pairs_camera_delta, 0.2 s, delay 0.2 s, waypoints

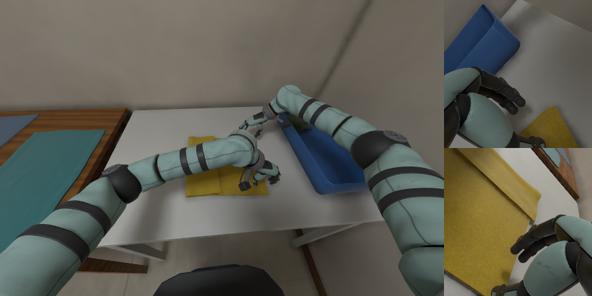R 121 -55 642, -6 65 76, -100 -7 -1, 40, tips 12 13 105, 18 66 105, 3 66 105. L 140 113 492, 1 66 75, -99 12 -10, 40, tips 13 -13 105, 17 -66 105, 4 -65 105. Base. Head -6 37. Camera 493, 2 -65 -76

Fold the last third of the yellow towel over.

R: position x=+2 y=+23 z=+19 rotation rx=+0.0 ry=+9.6 rz=+11.0 grip=+1 thumb thumb_x=+0 thumb_y=+0 thumb_z=+0 index index_x=+0 index_y=+0 index_z=+0 middle middle_x=+1 middle_y=+1 middle_z=+1 | L: position x=+2 y=+21 z=+24 rotation rx=+0.1 ry=+0.0 rz=+0.0 grip=-1 thumb thumb_x=+0 thumb_y=+0 thumb_z=+0 index index_x=+0 index_y=+0 index_z=+0 middle middle_x=+0 middle_y=+0 middle_z=+0 | base forward=+0 left=+1 turn_left=+0.0 | head pan=+0.6 tilt=-0.2
